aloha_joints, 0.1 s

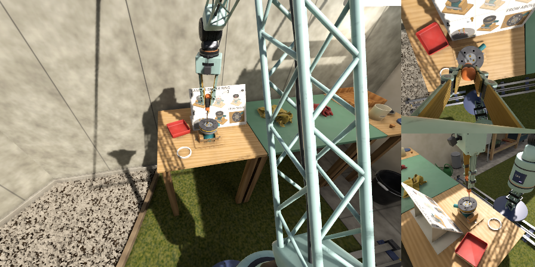R joints -1 33 93 0 55 20, 829 9 319, 0 0 -100, -33 -94 0, 31. Torso joints 162. Base. Camera 62 194 778, 73 -14 -67, -19 -98 0
[-0.010, 0.571, 1.616, 0.001, 0.954, 0.345, 0.18, 0.162, 0.000, 0.000, 0.000]

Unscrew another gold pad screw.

[-0.011, 0.571, 1.615, 0.001, 0.956, 0.703, 0.13, 0.162, 0.000, 0.000, 0.000]
